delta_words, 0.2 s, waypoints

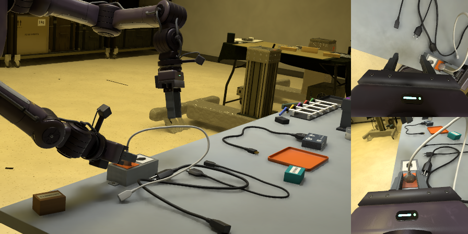R -87 451 1329, 53 39 76, 82 -1 -57, 34. L 31 372 1500, 17 96 -24, -27 -18 -94, 60. Camera 1318, 2 25 97, 100 -9 0

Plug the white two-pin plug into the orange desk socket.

R down 16 tipleft 1 close 34 L right 0
